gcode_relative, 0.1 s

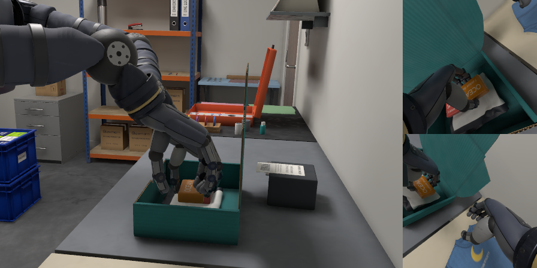R 611 -251 161, 0 0 -100, 91 41 0, 40, tips 15 19 124, 21 74 126, 4 75 125, -12 75 121, -27 77 109. L 602 -57 74, -1 0 -100, -100 2 1, 47, tips 15 -14 124, 21 -76 125, 4 -76 125, -13 -74 121, -28 -72 109. Base. Camera 708 -820 386, -12 96 -24, 99 13 3

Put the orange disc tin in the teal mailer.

T1 G91 G1 X0.0 Y0.0 Z0.0 A0.0 B0.0 C0.0 S40.1
T2 G91 G1 X-0.1 Y0.0 Z-9.4 A0.0 B0.0 C0.0 S31.9
